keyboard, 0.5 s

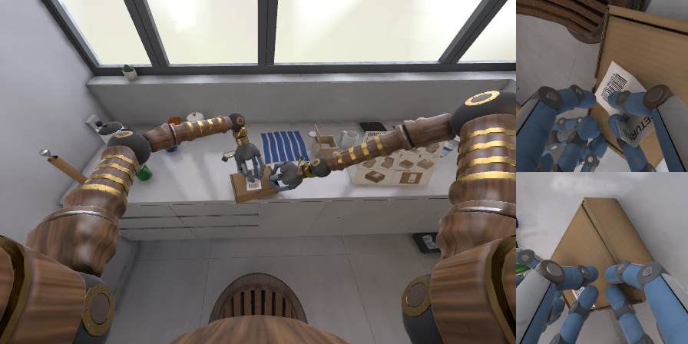R 76 735 528, -63 72 30, 15 49 -86, 21, tips 0 -20 179, 19 0 178, 0 20 179, -20 0 179. L -20 703 521, 28 83 -48, -90 40 15, 29, tips 0 24 179, 24 0 179, 0 -24 179, -23 2 179. Base. Head 0 52. Camera 828, 0 79 62, 100 0 0

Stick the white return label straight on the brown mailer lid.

R> d5 r36 s1 e1 z3 thumb 0 -1 0 index 1 0 0 middle -4 -3 -2 ring -1 0 0 L> a51 r35 w5 i2 q17 j4 z6 thumb 0 4 -1 index 4 0 0 middle 0 -4 0 ring -8 -2 0
